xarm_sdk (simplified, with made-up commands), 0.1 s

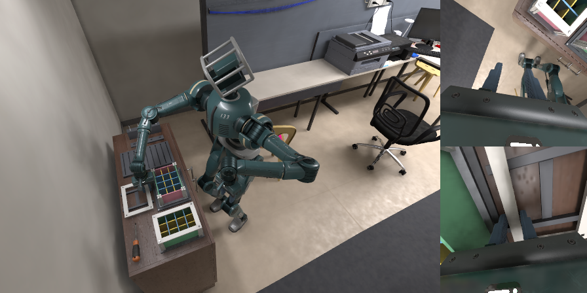R 556 -127 824, 0 0 -100, 94 -34 0, 26. L 349 330 1078, 0 0 -100, 0 -100 0, 44. Base. Camera 741 727 1975, -46 -52 -72, -75 67 -1
right.set_servo_cartesian([555.9, -126.6, 823.6, -180.0, -0.1, 70.4])
right.set_gripper_position(199)
left.set_servo_cartesian([349.2, 329.7, 1078.2, 179.9, -0.1, 0.0])
left.set_gripper_position(338)
base.move(0.0, 0.0, 0.0)

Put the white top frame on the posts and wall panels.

right.set_servo_cartesian([556.0, -126.0, 823.7, -180.0, -0.1, 70.4])
right.set_gripper_position(1)
left.set_servo_cartesian([349.1, 329.7, 1078.2, 179.9, -0.1, 0.0])
base.move(0.0, -0.2, 0.0)
